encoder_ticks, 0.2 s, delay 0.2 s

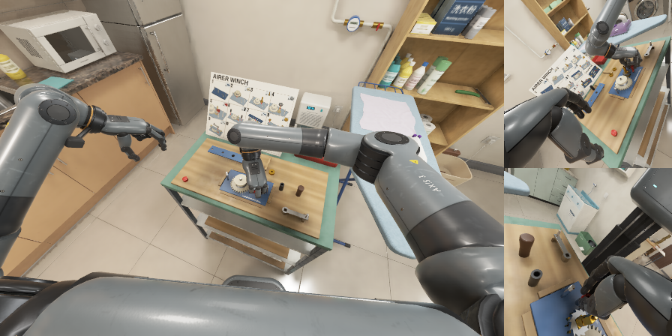R joints 74 23 -80 82 109 -100 -121, 447 4 63, 0 -1 -100, -97 -25 0, 6, tips 17 33 124, 24 54 124, 6 57 126, -14 43 57. L joints -5 61 22 126 86 -84 -18, 459 353 233, 0 0 -100, -71 71 0, 62, tips 17 -7 124, 27 -86 125, 6 -86 125, -13 -40 67. Torso joints 727. Camera 124 6 615, 61 5 -79, 8 -100 0
2895,2315,1142,2983,3292,912,669,6,17,33,124,24,54,124,6,57,126,-14,43,57,1997,2742,2297,3486,3031,1088,1839,62,17,-7,124,27,-86,125,6,-86,125,-13,-40,67,727

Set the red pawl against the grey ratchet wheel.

2884,2306,1135,2971,3280,919,660,0,17,42,121,24,52,124,6,50,123,-13,43,57,1997,2742,2296,3486,3031,1088,1838,63,17,-7,124,28,-86,125,6,-86,125,-13,-40,67,727
